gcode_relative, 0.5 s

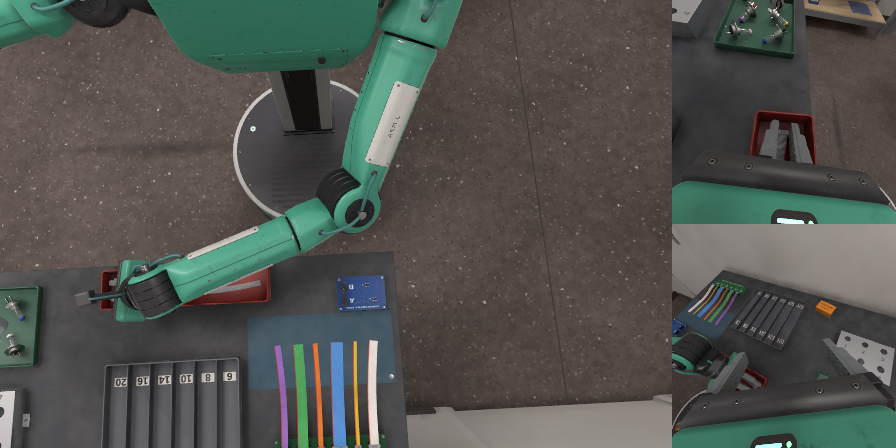R 603 -472 1116, 62 41 -67, 56 -82 2, 110. L 517 -380 876, -7 -71 -70, -100 9 1, 16. Camera 559 76 1729, -18 0 -98, 5 100 0

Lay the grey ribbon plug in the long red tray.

T2 G91 G1 X0.3 Y0.1 Z10.0 A0.0 B0.1 C-0.1 S27.1
